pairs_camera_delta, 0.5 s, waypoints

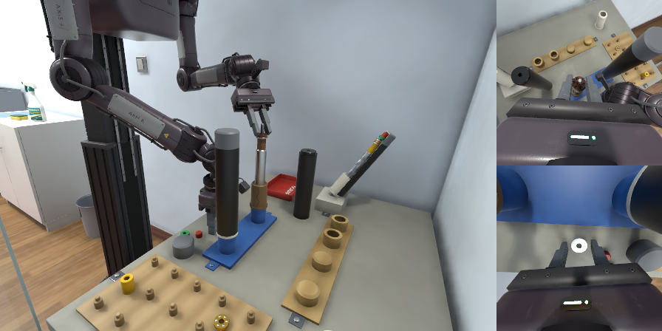R -92 176 721, -3 94 34, -39 30 -87, 44. L 38 -95 666, 27 92 -28, -89 13 -43, 24. Base. Camera 420, 3 -94 -34

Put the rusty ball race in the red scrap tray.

R: position x=+2 y=-82 z=-28 rotation rx=-0.8 ry=+0.8 rz=-1.4 | L: position x=+9 y=-55 z=-4 rotation rx=+0.2 ry=-2.5 rz=-1.1 grip=-24 | base forward=+0 left=+0 turn_left=+0.0
